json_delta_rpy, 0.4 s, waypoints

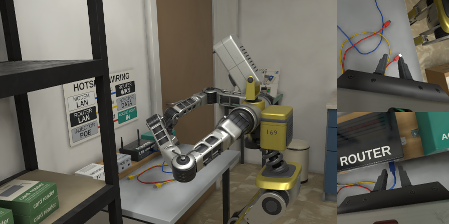R 543 41 875, 46 0 -89, 0 -100 0, 31. L 324 228 922, -21 -48 -85, -92 40 0, 30. Base. Camera -400 1509 1476, 49 -84 -23, -87 -50 -5

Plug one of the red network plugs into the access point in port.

{"right": {"position": {"x": -23.4, "y": -59.6, "z": 30.0}, "rotation": {"roll": -0.2, "pitch": 0.2, "yaw": -0.2}}, "left": {"position": {"x": -2.5, "y": 4.3, "z": -20.0}, "rotation": {"roll": 3.0, "pitch": -1.2, "yaw": -14.0}}, "base": {"forward": 0.1, "left": 0.0, "turn_left": 0.0}}
